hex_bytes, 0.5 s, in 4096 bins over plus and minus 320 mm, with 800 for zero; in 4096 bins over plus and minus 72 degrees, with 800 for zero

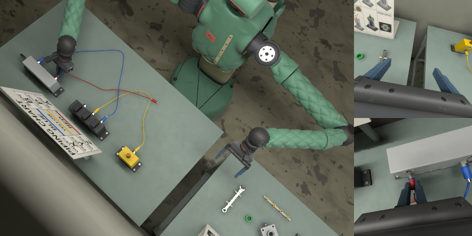R -438 1576 674, -33 88 -35, -73 0 68, 14. L 396 1425 192, -49 71 -51, -72 0 70, 110. Camera 1634, 11 95 28, 99 -11 0

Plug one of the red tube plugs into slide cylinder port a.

7FC8057FD807807807B8E8018058017FF800801000
